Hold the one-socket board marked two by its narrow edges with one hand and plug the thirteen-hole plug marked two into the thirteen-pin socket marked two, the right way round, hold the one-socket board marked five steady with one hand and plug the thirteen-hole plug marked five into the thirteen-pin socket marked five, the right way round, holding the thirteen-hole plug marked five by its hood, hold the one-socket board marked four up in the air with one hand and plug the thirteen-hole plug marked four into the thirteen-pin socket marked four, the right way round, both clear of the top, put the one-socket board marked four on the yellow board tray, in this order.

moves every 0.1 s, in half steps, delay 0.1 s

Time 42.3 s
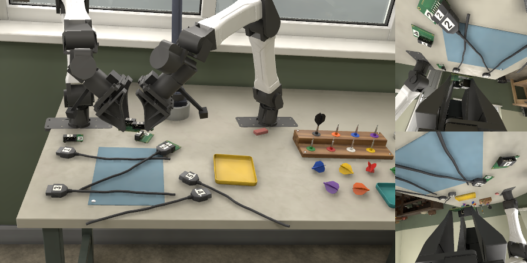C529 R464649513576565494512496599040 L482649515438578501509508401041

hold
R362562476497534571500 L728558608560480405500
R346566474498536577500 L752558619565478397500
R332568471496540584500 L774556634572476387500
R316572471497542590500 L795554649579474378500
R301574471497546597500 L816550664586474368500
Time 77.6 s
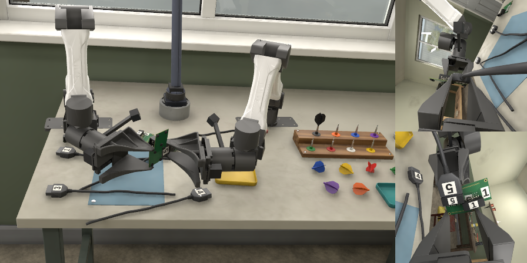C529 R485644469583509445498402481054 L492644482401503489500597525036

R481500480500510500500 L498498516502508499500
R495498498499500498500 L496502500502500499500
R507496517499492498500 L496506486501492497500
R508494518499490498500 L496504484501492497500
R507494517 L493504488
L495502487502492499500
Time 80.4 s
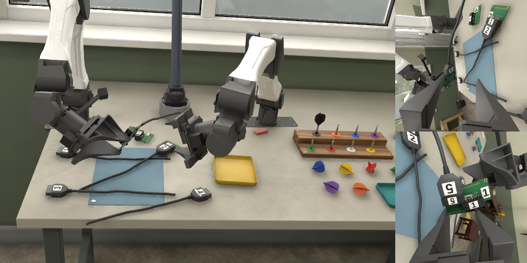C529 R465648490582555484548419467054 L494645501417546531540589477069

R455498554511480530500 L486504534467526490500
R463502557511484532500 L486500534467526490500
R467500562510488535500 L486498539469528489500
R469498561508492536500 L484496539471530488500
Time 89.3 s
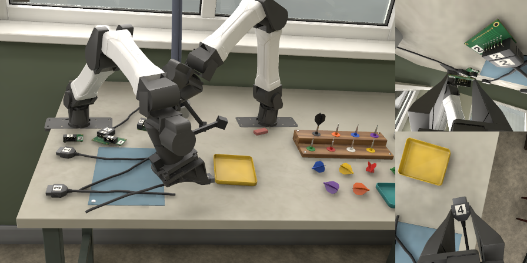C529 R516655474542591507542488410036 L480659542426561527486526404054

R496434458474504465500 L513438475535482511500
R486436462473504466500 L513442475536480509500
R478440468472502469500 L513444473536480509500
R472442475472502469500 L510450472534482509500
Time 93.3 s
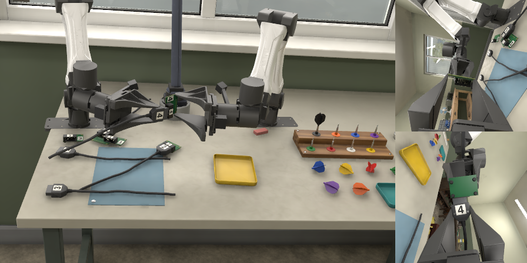C529 R486632503592503460504400501036 L496630512400500495499600509054

hold
hold
hold
R506500519500494500500 L500498485500492500500
R507502527 L501500476500488500500
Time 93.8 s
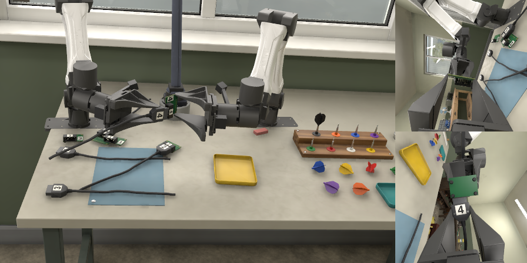C529 R486632503592503460504400501036 L496630512400500494499600509054

R510500533500490500500 L500498474498486501500
R513498536499484498500 L500500470498484501500
R513488536498482496500 L499506472502484499500
R514476533496482495500 L498512475506486498500
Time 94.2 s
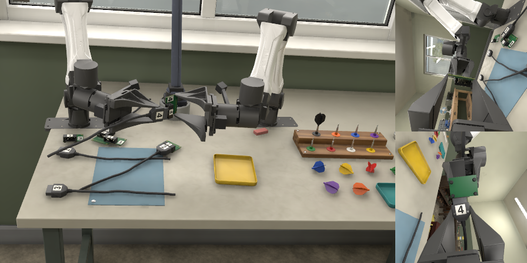C529 R486632504591503458504400502036 L496631512400500494500600509054

R514470533493482494500 L498516475507486497500
R512468529491482493500 L499518472509486496500
R514474533494476492500 L499514468506488498500
R518482538500470489500 L498508464504492498500
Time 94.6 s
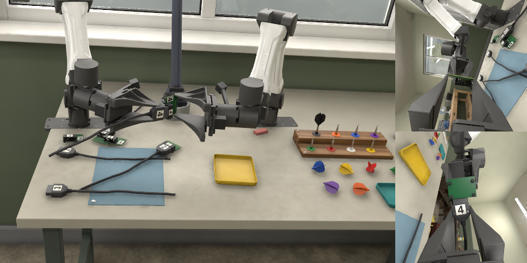C529 R486632505591503458504400501036 L496631512400501495500600510054

R520492543503464488500 L496502460501492502500
R521498550506460489500 L490496456499490503500
R517498551 L488494457
L490492456496480502500
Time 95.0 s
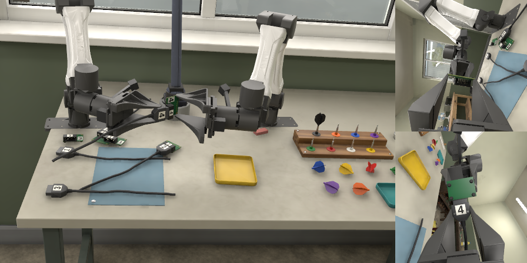C529 R488633505594500465498400495036 L496631512400500502500599510054

R512494549497470499500
hold
L488494457
hold
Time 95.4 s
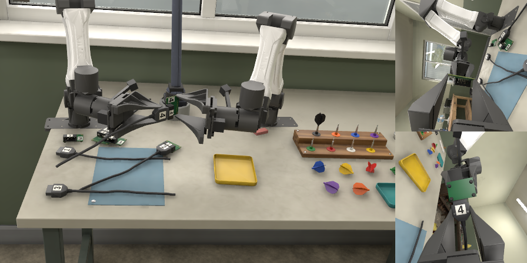C529 R488633505594500466498400495036 L496631512400500503500600510054

hold
hold
hold
hold
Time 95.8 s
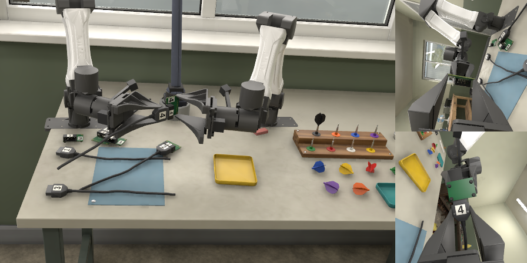C529 R488633505594500466498400495036 L496631512400500503500600510054

hold
R517494577497458499500 L483496433496466502500
R523494605497444499500 L480498411496454502500
R526494634496430500500 L479498389496442502500
R529494661496416500500 L479496368496430502500
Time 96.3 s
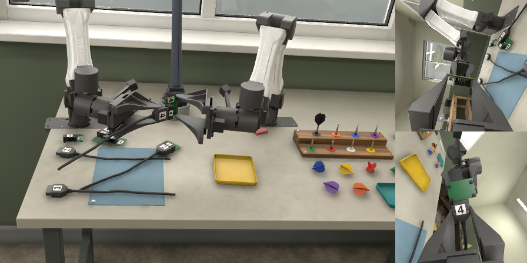C529 R488633505594500466498400495036 L496631511400500502500600510054

R527494688495402498500 L480496345496418502500
R527496708497390497500 L483496327496408502500
R523496709496390500500 L485496326494406502500
R522496706496392500500 L486496328494408502500
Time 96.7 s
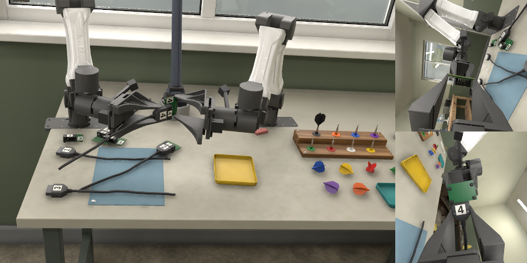C529 R488633507595499468498400495036 L495632511400500501500599510054

R523498683497404499500 L486496348496418502500
R524498659499416498500 L483496368498430501500
R523496636497430499500 L484498390498440501500
R521496611497444499500 L485498413498452501500
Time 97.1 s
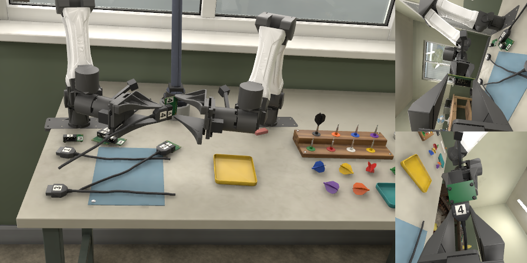C529 R488632506595500467498400495036 L496631511400500502500600510054

R519496585499456498500 L487498432498462501500
R515498561499470498500 L489500453498472501500
R508498536499482498500 L497502471500484500500
R501496508499496498500 L502502490500494500500
R492496486499506498500 L505502511500504500500
R487496473499514498500 L507502523499512498500
R495494487498506496500 L505502511499504498500
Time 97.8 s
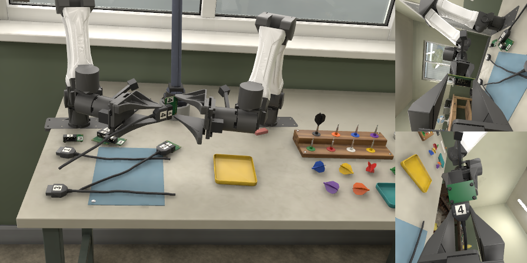C529 R487633504593501464499400495036 L496631512400499504499600510054

R502492504498498496500 L501502497500498500500
R502494506499498498500 L498502496500498500500
L502502495
L501502497500498500500
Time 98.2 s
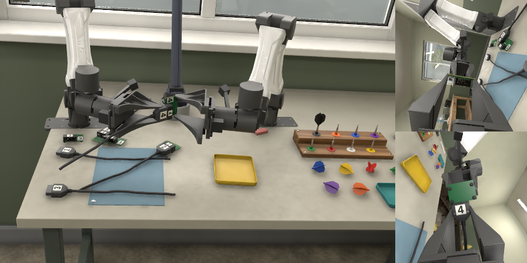C529 R488633505594500465498400495036 L496631512400499503500600510054

hold
hold
R501494502499500498517
hold
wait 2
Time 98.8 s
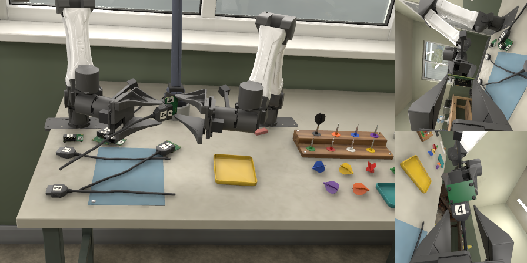C529 R488633505594500465498400494053 L496631512400499503500600510054

R496496502497500499513
R483496507
R465498515 L503502497499498498500
R444496517 L514506503493494494500
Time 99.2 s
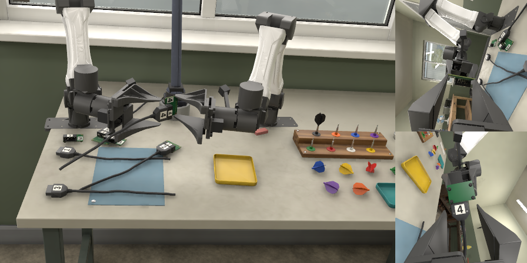C529 R485632506594500465498400496066 L496631512400500503500599510054

R432492518 L525506509486490488500
R427486513 L533504510478486483500
R431484507 L531504506472484479500
R440488501 L531510506472482475500
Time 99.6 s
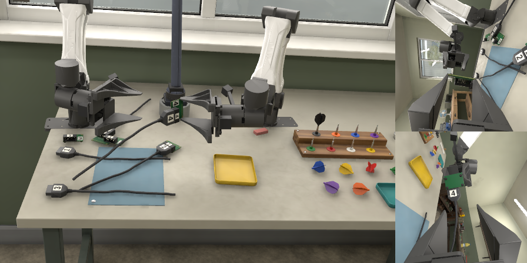C529 R471630508594499465498400496066 L501634513401511494511599499054

R452492499 L532512504474480474500
R471494499 L532512504476480473500
L531512502475480471500
R497496499 L532510504477482471500
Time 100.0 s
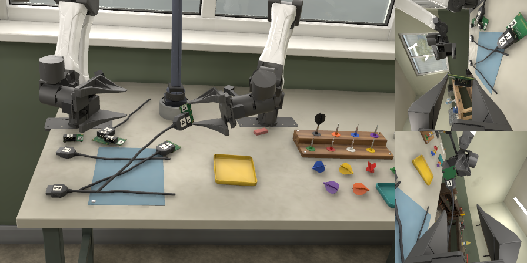C529 R465629508594500465498400495066 L507637514406528478531594486054

L532512504476482469500
L532512504479482470500
L533512501480480469500
L533512501480482469500
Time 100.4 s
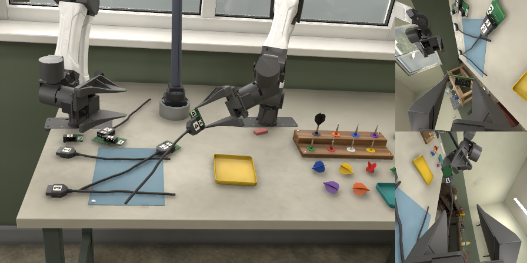C529 R465629508594500465498400495066 L514640515418543462553583480054

L532510504482482467500
L532512504483482466500
L532510504485484465500
L532512504485484465500
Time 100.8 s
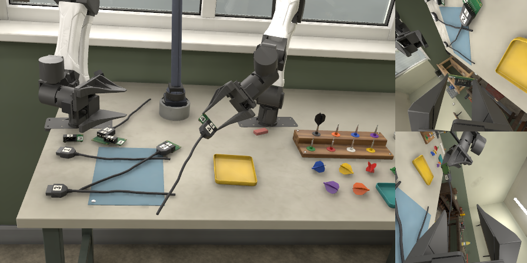C529 R465629508594500465498400495066 L520643516435556448573565480054

L531510502486482467500
L532508499486482467500
L532508499487480464500
L535508500489482463500
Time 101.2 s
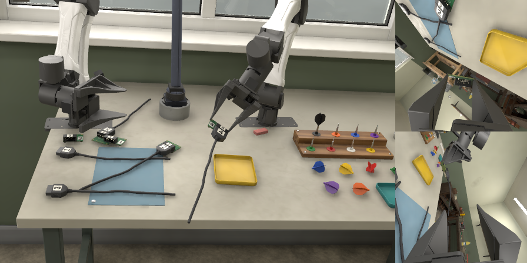C529 R465629508594500465498400495066 L527647516457565437588545486054

L536508502492482464500
L537508500493482464500
L532506499492482464500
L532512498492482464500
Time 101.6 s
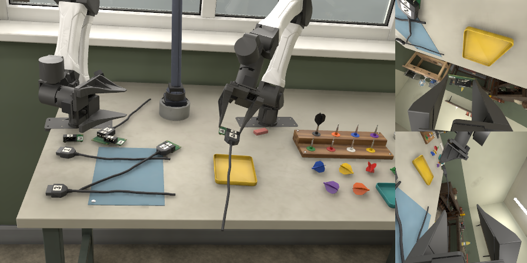C529 R465629508594500465498400495066 L535650518483571431598520496054

L529526497491482469500
L521554498493486479500
L512578502495492489500
L503584501498498494500
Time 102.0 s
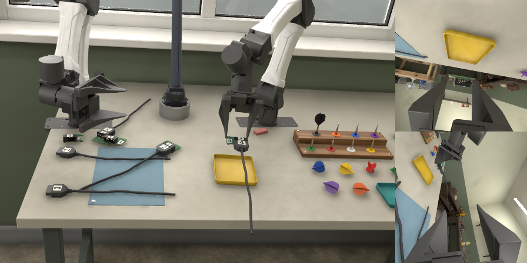C529 R465629508594500465498400495066 L539660518501570428600504505054

L497572499
L495554498
L497540497
L498526496
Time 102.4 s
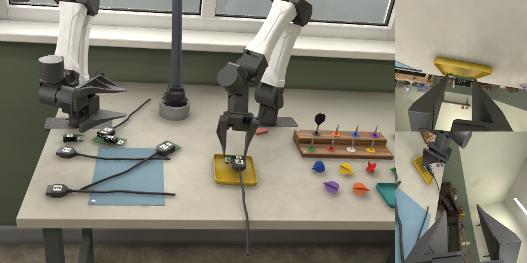C529 R465629508594500465498400495066 L539672518501570428600503505054

L500516496498498501512
L498506496
L497502499498500501500
L500502500
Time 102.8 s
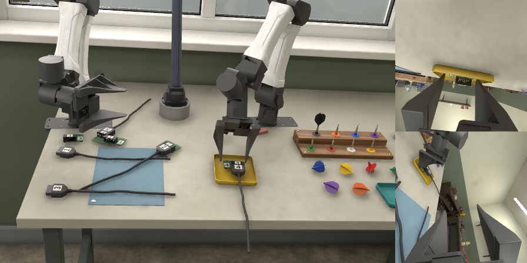C529 R465629508594500465498400495066 L538674518501569428600504505066

hold
hold
L503482501
L503462501
L500438504
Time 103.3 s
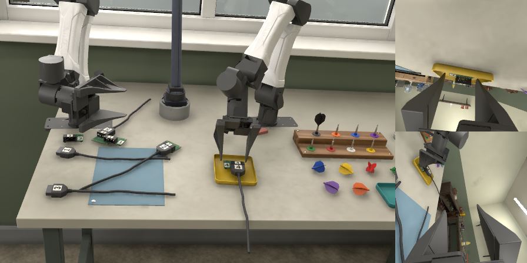C529 R465629508594500465498400495066 L539671518501569428600503505066

L504426509
L507420517
L509424522
L509436522
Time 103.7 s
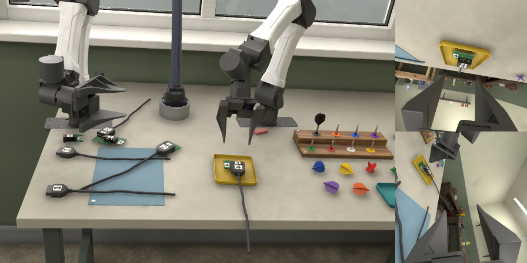C529 R465629508594500465498400495066 L540657521501569428600504505066

L510452519
L507472512
hold
hold
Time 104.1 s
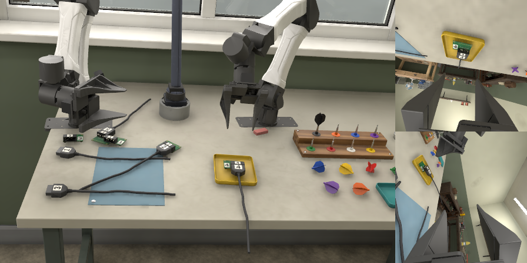C529 R465629508594500465498400495066 L541651524501569428600503505066

hold
hold
hold
hold
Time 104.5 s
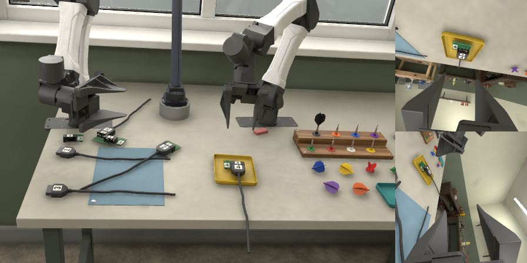C529 R465629508594500465498400495066 L541651524501569428600503505066

hold
hold
hold
hold
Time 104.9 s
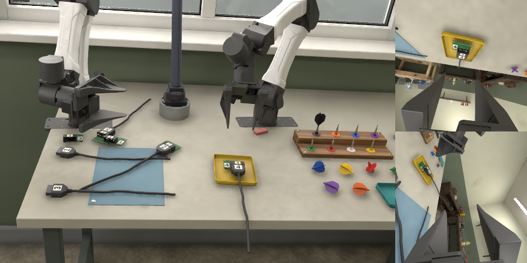C529 R465629508594500465498400495066 L541651524501569428600503505066

done
